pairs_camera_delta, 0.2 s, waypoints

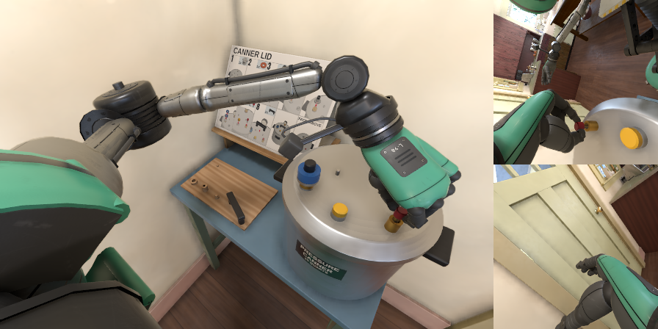R 572 283 111, 43 -52 74, 90 19 -39, 96, tips 15 -12 123, 21 106 124, 4 106 125, -13 107 122, -28 104 102. L 235 71 333, 47 54 70, -35 -61 71, 3, tips 16 -34 124, 16 -60 125, 7 -45 62, -10 -43 56, -22 -42 51. Base. Head 38 38. Camera 606, -7 -73 -68

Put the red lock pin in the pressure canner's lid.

R: position x=+0 y=+0 z=+0 | L: position x=+1 y=+6 z=+6 grip=-3 thumb thumb_x=+1 thumb_y=-11 thumb_z=-3 index index_x=+1 index_y=+10 index_z=-3 middle middle_x=+0 middle_y=+1 middle_z=+1 ring ring_x=+0 ring_y=+0 ring_z=+0 little little_x=+1 little_y=+1 little_z=+1 | base forward=+0 left=+0 turn_left=+0.0
